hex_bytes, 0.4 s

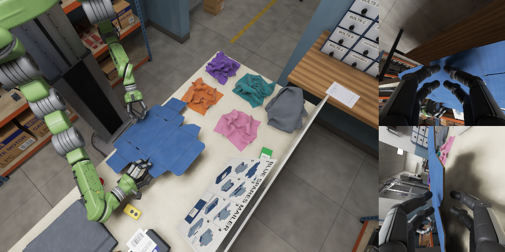R -203 911 259, 62 27 74, 12 90 -42, 33, tips 18 -25 146, 18 24 146, -18 24 146, -18 -24 146. L -294 990 560, 18 71 -68, 97 0 25, 5, tips 18 10 146, 18 -11 147, -18 -11 146, -18 11 146. Base. Camera 1806, -2 89 45, 100 2 0

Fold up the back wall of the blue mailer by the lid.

838774A3F8038067F9E4C80085F7EF8007897DB8007897DB8008777DB8028037FE800800800EF27F5811810800800800800800800800800800800800800
